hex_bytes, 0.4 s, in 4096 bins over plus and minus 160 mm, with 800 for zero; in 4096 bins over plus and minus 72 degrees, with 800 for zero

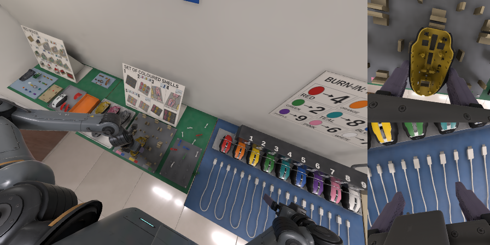R 423 648 -107, 14 94 31, 91 0 -42, 94. L -280 728 162, 1 100 1, 90 0 -44, 65. Base. Head 25 66. Camera 795, 0 91 41, 100 0 0

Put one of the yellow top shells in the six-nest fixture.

8008008008008008000007F581F8D08008007F157F800800800800800
